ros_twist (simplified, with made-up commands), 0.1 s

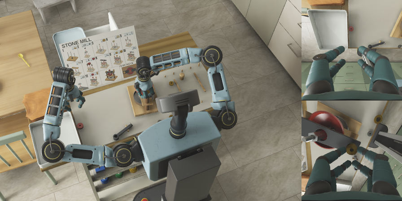R 406 12 196, 0 0 -100, -96 -28 0, 22, tips 18 -19 131, 19 19 131, -19 8 127, -19 -8 128. L 403 360 300, 0 -1 -100, 0 -100 1, 31, tips 19 23 131, 19 -24 131, -19 -24 131, -19 24 131. Base. Camera -532 362 1649, 51 -21 -83, -37 -93 1

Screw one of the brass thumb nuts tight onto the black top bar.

right_twist: {linear: {x: 0.037, y: -0.011, z: -0.001}, angular: {x: 0.04, y: 0.01, z: -2.17}}
right_gripper: {position: 0.008}
right_thumb: {thumb_x: 0.000, thumb_y: 0.000, thumb_z: 0.000}
right_index: {index_x: 0.000, index_y: 0.000, index_z: 0.000}
right_middle: {middle_x: 0.000, middle_y: 0.000, middle_z: 0.000}
right_ring: {ring_x: 0.000, ring_y: 0.000, ring_z: 0.000}
left_twist: {linear: {x: 0.000, y: 0.000, z: 0.000}, angular: {x: 0.00, y: 0.00, z: 0.00}}
left_gripper: {position: 0.032}
left_thumb: {thumb_x: 0.000, thumb_y: 0.000, thumb_z: 0.000}
left_index: {index_x: 0.000, index_y: 0.000, index_z: 0.000}
left_middle: {middle_x: 0.000, middle_y: 0.000, middle_z: 0.000}
left_ring: {ring_x: 0.000, ring_y: 0.000, ring_z: 0.000}
cmd_vel: {linear: {x: 0.000, y: 0.000}, angular: {z: 0.00}}
